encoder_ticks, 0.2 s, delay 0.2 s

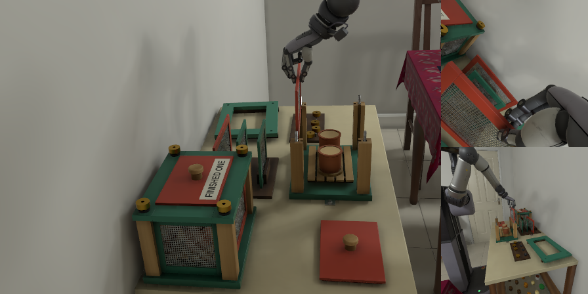R joints 152 23 36 126 -97 -43 96, 464 -51 259, 4 -1 -100, 100 -2 4, 2, tips 12 30 105, 20 44 106, 6 45 105, -8 35 48. Torso joints 781. Base. Camera 395 1116 661, 20 -87 -44, -98 -18 -9
3782,2308,2452,3478,940,1562,3139,2,12,30,105,20,44,106,6,45,105,-8,35,48,781,0,0,2048

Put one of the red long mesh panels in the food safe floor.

3694,2289,2432,3493,779,1562,3280,0,12,39,102,19,39,104,5,41,103,-8,35,48,782,0,0,2048
